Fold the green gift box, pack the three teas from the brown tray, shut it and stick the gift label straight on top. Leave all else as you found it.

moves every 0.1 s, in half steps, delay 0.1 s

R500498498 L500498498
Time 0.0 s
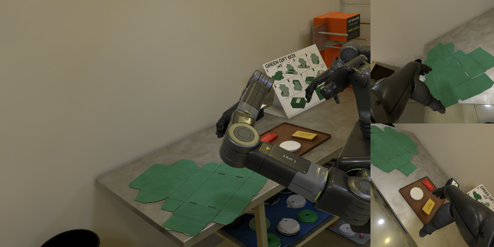C523 R617674677500600500413500550096t515488623i521606624m504606625r487607622l472604602e706638629 L524666607500600500587500450096t515512623i521394624m504394625r487393622l472396602e518636522

Lm500502500
Li498500500m500519499r500511501l500502501
Li496500500m500544485r500542494l502524507
Li495500500m502555462r502563467l506554496
Lm502541456r503550448l507561468
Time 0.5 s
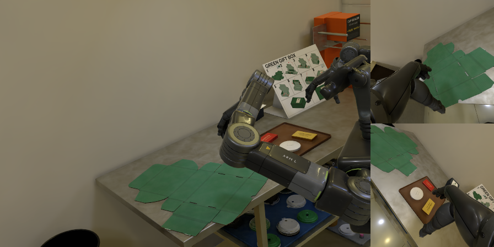C523 R617674678500600500413500550096t515488623i521606624m504606625r487607622l472604602e706638629 L524666607500600500587500450085t515512623i518395624m504428617r487423620l473411608e518636522

Li498500500m502517469r502523457l505538455
Ll501510466
Lm500501494l500499484
Lm500500496r500500498
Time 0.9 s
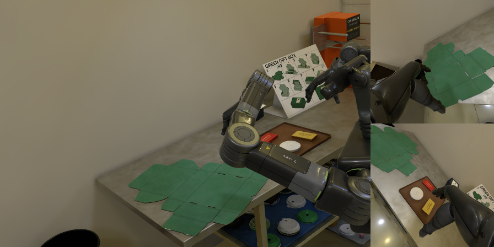C523 R617674678500600500413500550096t515488623i521606624m504606625r487607622l472604602e706638629 L524666607500600500587500450072t515512623i515395624m506456578r490461571l478461564e518636522

Rm500498500 Lr500499496l501500496
Ri498500500m500481499r500489501l500498501
Ri496500500m500456485r500458494l502476507 Lr500500498
Ri495500500m502445462r502437467l506446496 Lr500500499
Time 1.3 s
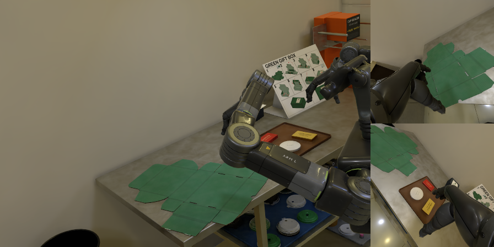C523 R617674678500600500413500550096t515488623i520606624m504594625r487599622l472602603e706638629 L524666607500600500587500450072t515512623i515394624m506456575r490460567l479461559e518636522

Rm502459456r503450448l507439468
Ri498500500m502483469l505462455
Rl501489465
Rm500499494l500500486
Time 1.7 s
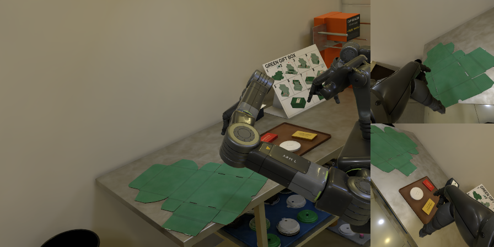C523 R617674678500600500413500550071t515488623i516605624m506544579r490540572l479537570e706638629 L524666607500600500587500450072t515512623i515394624m506456575r490460566l479461559e518636522

Ri500499500m500500496r500500495l500501494
Rt500506501i500494501 L487508490t500494502i500505502
Rt500511501i500489501 L470524482500502498500t500489502i500511502
Rt500512501i500486498 L449540473499502496500t500489501i500511501
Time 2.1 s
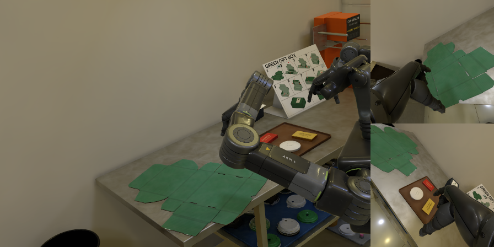C523 R617674678500600500413500550066t515491624i516601625m506544575r490540567l478539560e706638629 L522668606500600500587500450067t515509624i515397625m506456575r490460566l479461559e518636521

Rt500511499i500486492 L436552465497504496500t500489499i500512497
Rt500511493i500486484 L428560460497504496500t500492495i500510491
Rt500512486i500493489 L425564460497504494500t500491490i500512484
Rt501510484i500497492 L425564460497504494500t500488484i500507489e476542449
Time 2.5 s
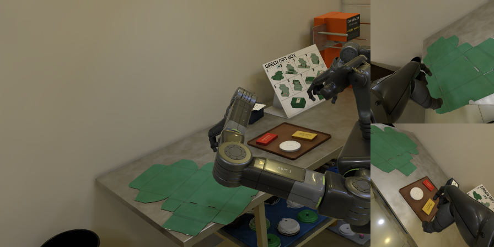C523 R617674677500600500413500550039t515508621i516580613m506544575r490540566l478539560e706638629 L509679600503600497585496448044t515495622i516415620m506456575r490460566l479461559e512644513

Rt500508495i500496497m500500499l500500499 L425562460499504496500t500493489i500503492
Rt500511501i502487494m500500497r500500498l501500498 L426560460499504496500t500495492i500501496
Rt500500498i500499500m500499500r500501500l501500500 L425564458497502496500t500495499i501505498m500500499r500500499
Ri499504500m500500501 L425562460497502496500t500499498i500501499
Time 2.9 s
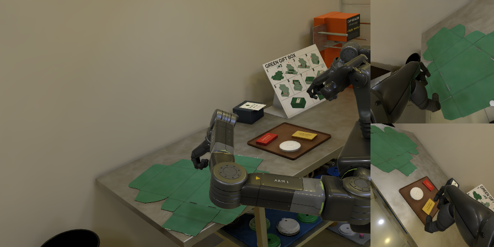C523 R617674677500600500413500550023t516520612i517571606m506544573r490540565l479539559e706638630 L493693592508600495583491446031t516485608i516421608m506456575r490460566l479461559e507654503

Ri499507501r500500501l500500501 L426560462499504496500
Rt500498498 L436554465499504496500
L446544469499502496500m500500501
L466528480e497512490
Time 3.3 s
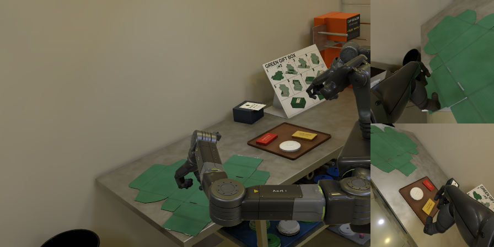C523 R617674677500600500413500550030t516515607i516578608m506544574r490540566l479539560e706638630 L478705584511599493582487444030t516484607i516422608m506456574r490460566l479461559e505662496

L485510490500500500500e499502494
Le500496498
hold
hold
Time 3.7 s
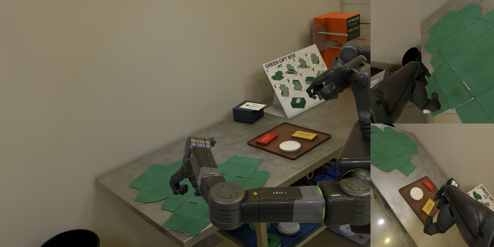C523 R617674678500600500413500550030t516515607i516578608m506544574r490540566l479539560e706638629 L475708583512599492582486444030t516484607i516422608m506456575r490460566l479461559e505664494

hold
R499496496
R499494494 L501498496
hold
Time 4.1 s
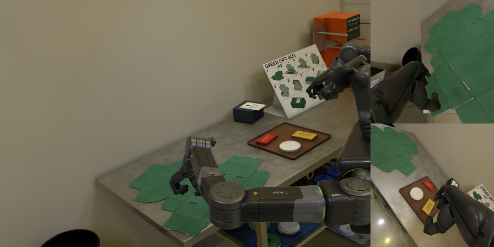C523 R617674677500600500413500549030t516515607i516578608m506544574r490540566l479539560e706638630 L475708583511599492582486444030t516484607i516422608m506456575r490460566l479461559e505664494

hold
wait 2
R500498498
R498502500
R495506505498500502500e498514516
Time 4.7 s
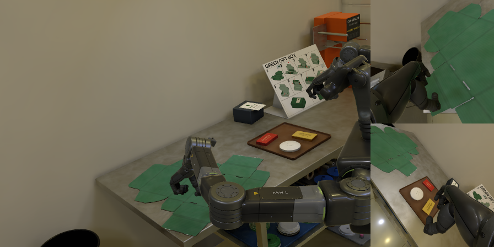C523 R617674677500600500413500550030t516515607i516578608m506544574r490540566l479539560e706638629 L475708582511599492582486444030t516484607i516422608m506456575r490460566l479461559e505664494

R490514513496502501500e494526529
R486520518494502501500e491534539
R479528521494502501500e486540545
R471532524492504503500e479548554
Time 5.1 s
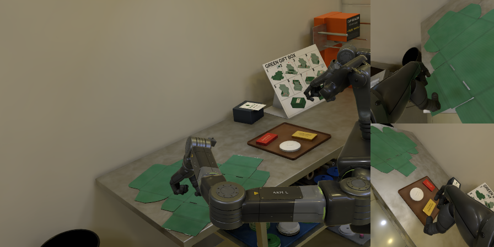C523 R615677680499600497414501550030t516515607i516578608m506544574r490540566l479539560e705643635 L475708582511599492582486444030t516484607i516422608m506456575r490460566l479461559e505663494

R462538525490504503500e472556559
R454544526490504501500e462560564
R444550527490502499500e449564568
R432550524492502497500e437562568
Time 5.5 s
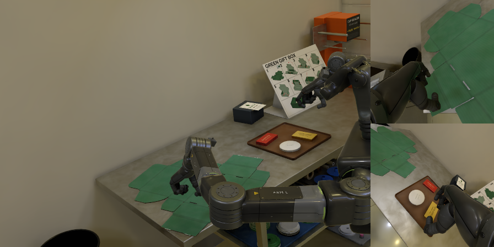C523 R606687686497599488415504552030t516515607i516578608m506544574r490540566l479539560e699654647 L475708582511599492582486444030t516484607i516422608m506456575r490460566l479461559e505664494

R423550516492502497500e427560565
R414550509495502495500e421560562
R407548504497502494500
R402540495499502494500
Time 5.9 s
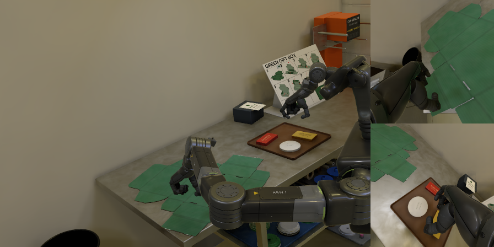C523 R589698690500598483416510553030t516515607i516578608m506544574r490540566l479539560e684667661 L475708582511599492582486444030t516484607i516422608m506456575r490460566l479461559e505663494

R399536489501502494500e400542540
R399528483503502492500e399528531
R402520477505502493500
R407514472507500493500
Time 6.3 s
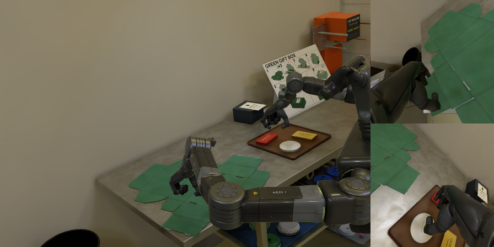C523 R570705689505598482417514554030t516515607i516578608m506544574r490540566l479539560e663676670 L475708582511599492582486444030t516484607i516422608m506456575r490460566l479461559e505663494

R413510469509500495500
R423506470509500495500
R435502471509502495500
R445498473508500497500e440498498
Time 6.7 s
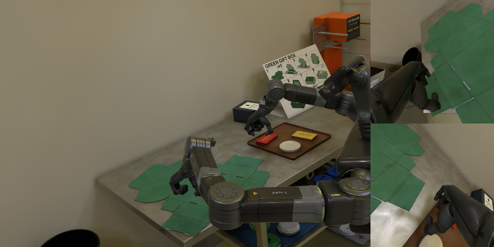C523 R550708683510599487418516555030t516515607i516578608m506544574r490540566l479539560e643680672 L475708582511599492582486444030t516484607i516422608m506456575r490460566l479461559e505663494

R458496478508500499500
R472494484
R485496490
hold
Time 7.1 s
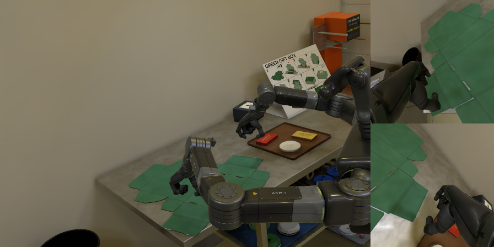C523 R542708679511599492418514556030t516515607i516578608m506544574r490540566l479539560e633679672 L475708582511599492582486444030t516484607i516422608m506456575r490460566l479461559e505663494

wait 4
R502496498
hold
hold
hold
B505501501
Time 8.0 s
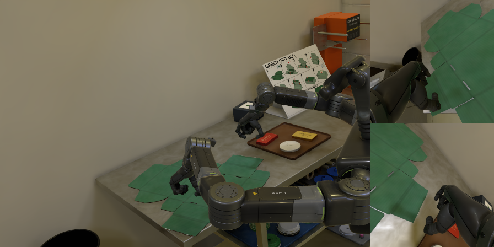C523 R542708679511599492418514556030t516515607i516578608m506544574r490540566l479539560e632679672 L475708582512599492582486444030t516484607i516422608m506456575r490460566l479461559e505663494

B516505505
B528509509
B535511512
R492502497 B533510511
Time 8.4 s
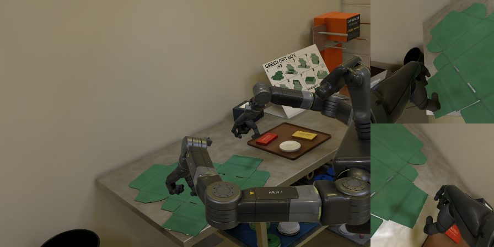C523 R537707680511599492418513555030t516515607i516578608m506544574r490540566l479539560e624679673 L472707582511599492582487445030t516484607i516422608m506456575r490460566l479461559e499664494

B522507507
hold
hold
hold
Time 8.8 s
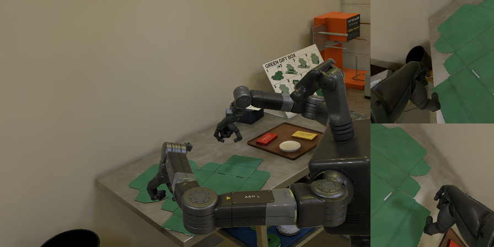C523 R519709679512599492416515553030t516515607i516578608m506544574r490540566l479539560e611679675 L456709581513599493583486447030t516484607i516422608m506456575r490460566l479461559e490663493

hold
R490506501500500498500
hold
hold
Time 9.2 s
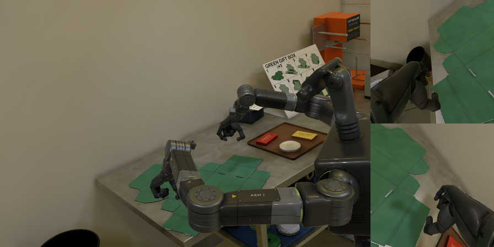C523 R522708679511599492416514553030t516515607i516578608m506544574r490540566l479539560e612679675 L458708580512599493584486447030t516484607i516422608m506456575r490460566l479461559e491664493

hold
hold
hold
R494524501 L496526499
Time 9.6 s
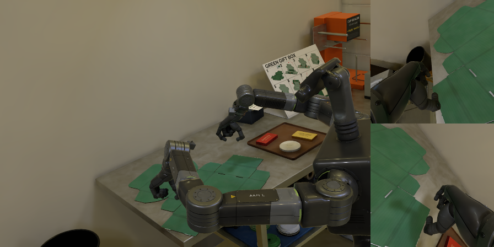C523 R521708679512599492416514553030t516515607i516578608m506544574r490540566l479539560e612679675 L458708580512599493584486447030t516484607i516422608m506456575r490460566l479461559e491663493

R490552503 L492552503
R492572501 L492572503
R494572499 L496574501
R498562498 L500564498
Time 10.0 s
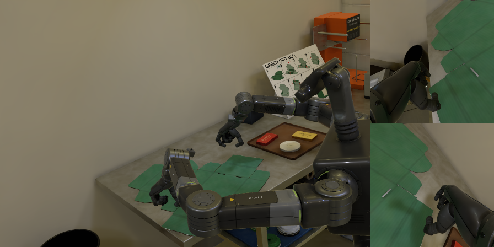C523 R520717680512599492416514553030t516515607i516578608m506544574r490540566l479539560e612683675 L456717581512599493583486447030t516484607i516422608m506456575r490460566l479461559e490668494

R500546498 L502546496
R502530498 L502530498e500510502
R502522498 L500524498
R500518498 L500518498
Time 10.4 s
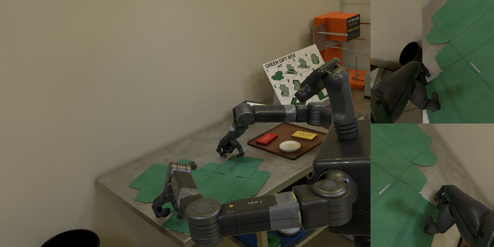C523 R519728680512599492416514553030t516515607i516578608m506544574r490540566l479539560e613687674 L456729581512599493584486447030t516484607i516422608m506456575r490460566l479461559e490673494

R500516498 L502518496
R502516496 L502516496
Li500499502
Ri500502503
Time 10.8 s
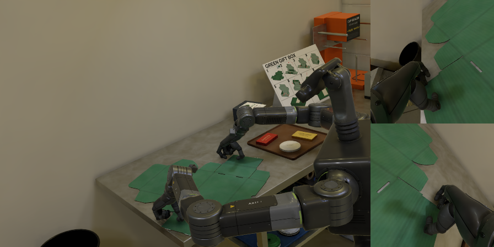C523 R519730681510599493416512553030t516515607i516577605m506544574r490540566l479539560e613688674 L456730581511599494584488447030t516484607i516423606m506456575r490460566l479461559e490674494

Ri499502503 Li499498503
Ri499503504 Li499497503
R505504495 L504510497i499496504
R509496491i499504504 L507506495
R518496486499502496500i499504504 L507502495i499496504
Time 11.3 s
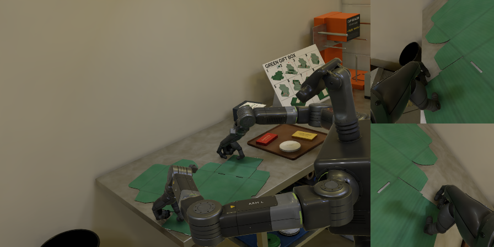C523 R519730680510599493416512553030t516515607i516577606m506544574r490540566l479539560e613688674 L456730581510599494584488447029t516484607i516423606m506456575r490460566l479461559e490674494

R527500479e520492503 L507500493
R538502473501506496500i500500502e528490504 L511500491i499496503
R547502466499512496500i500499501 L513500490
R550504460498514498500i500498500 L512502487498504498500
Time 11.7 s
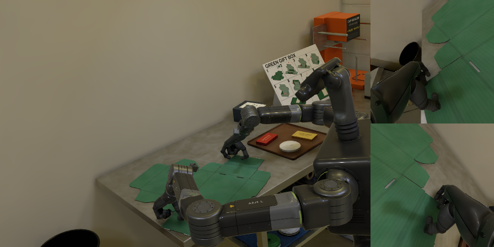C523 R523729677510599493418512555032t516515607i515582609m506544574r490540566l479539560e617686675 L457729581511599494584488447031t516484607i515420609m506456575r490460566l479461559e490674493

R548504458498514498500i500498500 L507504489498508498500i500501501
R546504456498514498500i501498500 L504504488498512498500
R546502456498514498500i501498500 L504504488498516498500i500502500
R546502456499512496500i500498500 L504504488498518500500i500502500
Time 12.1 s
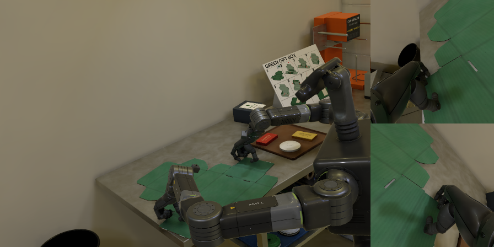C523 R533729669509599492424512563031t516515607i516580609m506544574r490540566l479539560e624686675 L458729580511599493581487442032t516484607i515419609m506456575r490460566l479461559e490674491

R544500453499512496500i500498500 L504504488498518500500i500503499
R542500453498514498500 L502502488498518498500
R540500453500514498500 L502502488500518498500
R541500451500514498500i500499499 L502500488500520500500i500501500
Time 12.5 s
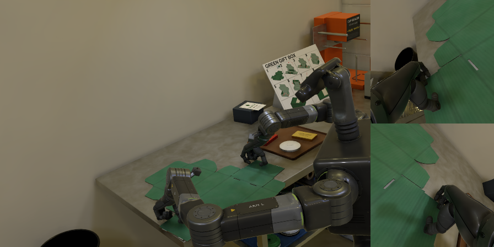C523 R542729659509599490431513571030t516515607i516578608m506544574r490540566l479539560e629686675 L458729578510599491571486431030t516484607i516421608m506456575r490460566l479461559e491674489

R539500451500514498500 L502500488500518500500
R537500450498514500500 L499500490500518500500
R532498452498512500500e490500499 L499500492500516500500
R528498457500510498500e490500503 L499500492500512500500
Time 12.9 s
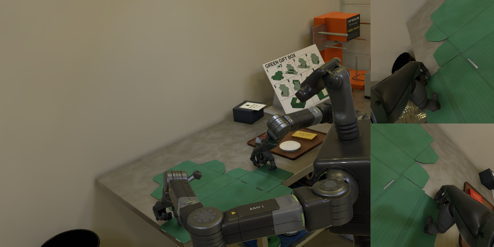C523 R550730649508599489438513578030t516515607i516578607m506544574r490540566l479539560e630686675 L458729576508599490562487422030t516484607i516422608m506456575r490460566l479461559e491675486

R523498465500508498500 L501500494500508500500
R513498479500506500500i500500501 L501500496
hold
Ri500501500
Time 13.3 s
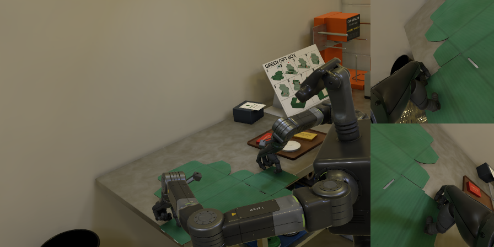C523 R554729643507599489443513581030t516515607i516578608m506544574r490540566l479539560e628686675 L458729575508599489558487419030t516484607i516422608m506456575r490460566l479461559e491676485

R500500498
Ri500501500 L502500496i500499500
R505498493 L505500493
R507494489 L507496489t499503503i499497504
R505474491 L507476491498502498500t499508510i499491513e501484496
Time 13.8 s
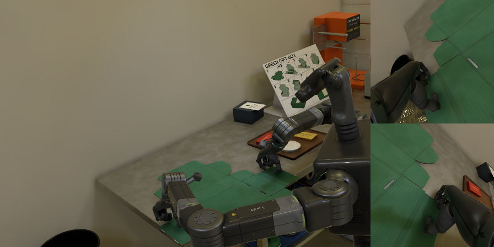C523 R554729643508599489443513581031t516515607i516579607m506544574r490540566l479539560e628687675 L458730575508599489558487419030t516484607i516421607m506456575r490460566l479461559e491676484

R498452500t499497504i499502505 L506458499500504498500t500510515i500484518e500476500
R487448506498500498500t499494508i499505509 L514460504502512500500t498515513i501485513
R476456513496502498500 L528474504502524500500t502511508i501493505
R457466521494504497500 L546484502504538501500t502506502i500499500
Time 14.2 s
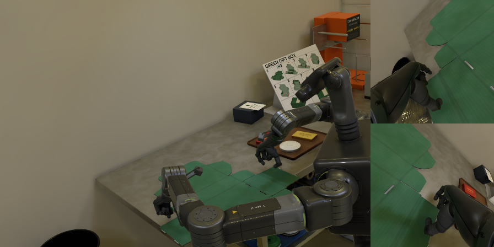C523 R553722642508599488443514581035t515513611i515582613m506544574r490540566l479539560e626684675 L460724574508599489554487417051t515496622i515404625m506456575r490460566l479461559e491672483

R438472526495506495500 L564490500504550499500t500502500
R421476534491508493500 L579494500506564499500t499501500
R410474539491508495500 L585494501506572499500
R406474542491510495500 L587494501508574497500e501512496
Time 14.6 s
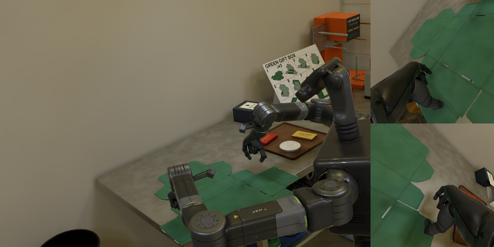C523 R541716648511598483447520582039t515510615i515584617m506544574r490540566l479539560e615684675 L472721575504599490522489403058t515503624i515404625m506456575r490460566l479461559e492674480

R404472544491510495500e417484483 L587492501508574497500
R402472544489510494500 L589492501508576497500
R406472542491508495500 L589494501506576499500
R412476541491508495500 L587494501506574499500
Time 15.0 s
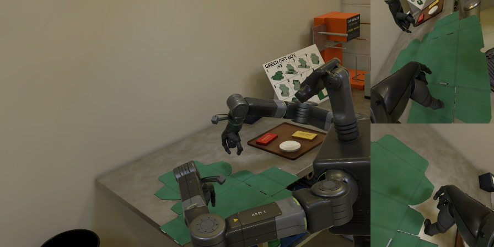C523 R518710658515595472455531583039t515510615i515584617m506544574r490540566l479539560e597681671 L492720575500600495462495408058t515503625i515403625m506456575r490460566l479461559e492677480

R418482540490508497500 L583494501506570497500
R434498540488506496500 L568494501506556497500
R448510540489504494500 L554500501504542499500e497506526
R465518536489502494500 L536512501502526498500
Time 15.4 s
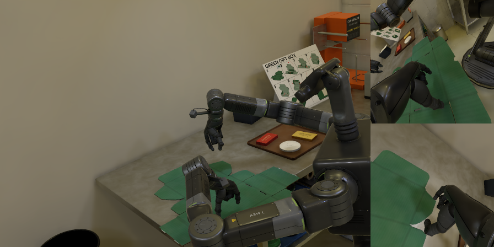C523 R502708667518591463460541582039t515510615i515584617m506544574r490540566l479539560e581677664 L508720576500600500425500434058t515503625i515403625m506456575r490460566l479461559e491680486

R478522527491502495500 L520524499500514500500
R490530515 L510530497500506500500
R498540504 L504528499
R504546499 L502524498
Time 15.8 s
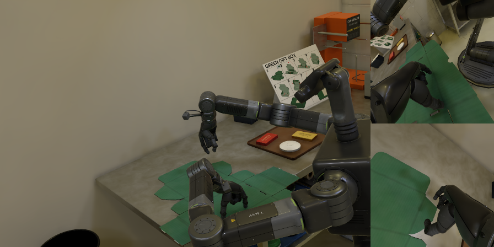C523 R498712671521588457462547580039t515510615i515584617m506544574r490540566l479539560e574676659 L512724576500600500419500442058t515503625i515403625m506456575r490460566l479461559e491683488

R504544497 L500518500500500500500
R505538495e508516503 L500516498
R503528492
R508514485 Lt499498500
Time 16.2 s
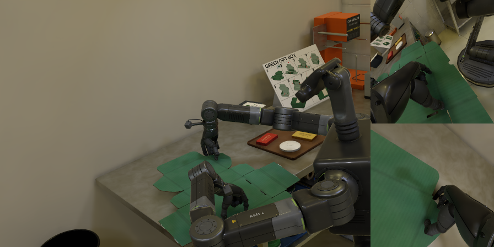C523 R499722671520588458462547580039t515510615i515584617m506544574r490540566l479539560e576681660 L512727576499600500419499442060t516505624i515403625m506456575r490460566l479461559e491684488

R515504478
R517498478
R515498480m500499500 Lt499497500
R510498487
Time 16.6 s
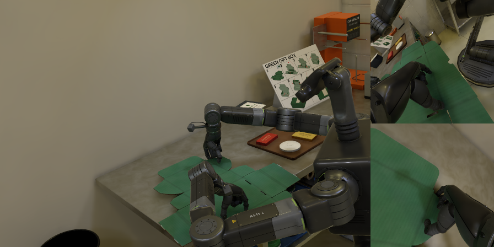C523 R501724667520589458462546580039t515510615i515584617m506544574r490540566l479539560e579683662 L512727576499600500419499442060t516505624i515403625m506456575r490460566l479461559e491684488

R505498495
Lt498497501i499501501
Rm501500500 Lt498496501
hold
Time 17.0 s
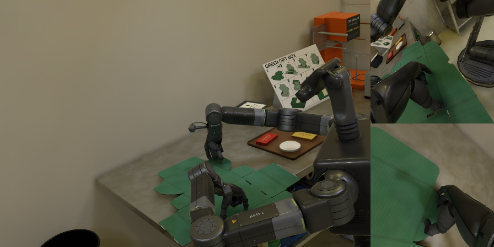C523 R502724666520588458462547580039t515510615i515584617m506543574r490540566l479539560e580684662 L512727576499600500419499442059t515504624i515403626m506456575r490460566l479461559e491684488

hold
Rm500501500 Lt499493501i500503501m500500499
R498498500 Lt500488501i500509501m500500497r500499498l500500498
Lt500481502i501516502r500500497
Lt500477501i501521501m500500497r500500497l501500497
Rm499500500 Lt500479501i501518501m500500497r500500497
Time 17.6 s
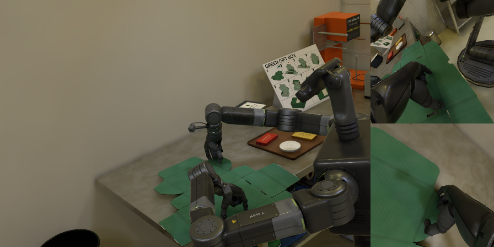C523 R502724666520588458462547580039t515510615i515584617m507544574r490540566l479539560e579684662 L512726576499600500418499442057t516503624i515405626m506456572r490460564l479461558e491684488

Lt500485500i500512500m500500497r500500497l501499498
Lt499493500i500505500m500500497r500500497l500500498
R500500500502500502500 L500506500t499499500i500498499m500500497r500500497l500500498
R500502498506500503500 L498488500t499502500i500496499m500500497l500500498
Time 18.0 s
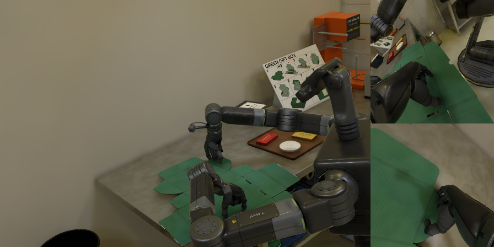C523 R502724666520588458462547580039t515510615i515584617m506544574r490540566l479539560e579684662 L512726576499600500418500442044t516494625i516415627m506456569r490460561l479460555e491684488

R502502498508500503500 L498478504506500503500t499503500i499495499m500500497r500499499l500499499
R502500496 L495480507515500508500t499505500i499494500m500500499r500498500
Ri500502500 L492490513524500517500t500508499i500492499m500501508r500501504l500501504
Ri500503500 L486498518533500524500i500494499m500500509l500501503
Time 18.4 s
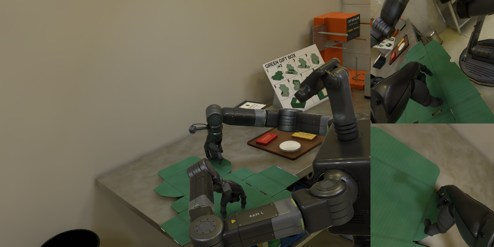C523 R502724666518590461462543582038t515510615i515582616m506544574r490540566l479539560e581684663 L511724577498600503418500442048t515496625i515410626m506456565r490460559l479460553e491683487

L483500522539500527500t500504499r500502504e507510465
L481502524541500527500r500500502l500500502
L485504522535500525500r500500502
L490506515528500520500
